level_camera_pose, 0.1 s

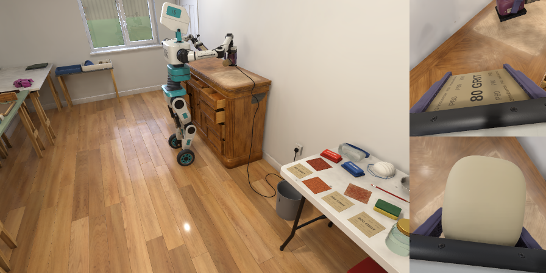R 246 608 2486, 8 98 19, 92 0 -40, 98. L 5 568 2776, 70 64 -31, -40 0 -91, 111. Base. Camera 1669, -2 52 86, 100 4 0
R561652872508598519592500460098 L501642944570564469460500409111 B500500500

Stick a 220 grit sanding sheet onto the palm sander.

R561651871508598518591500459088 L501642944570564469460500409100 B495500481
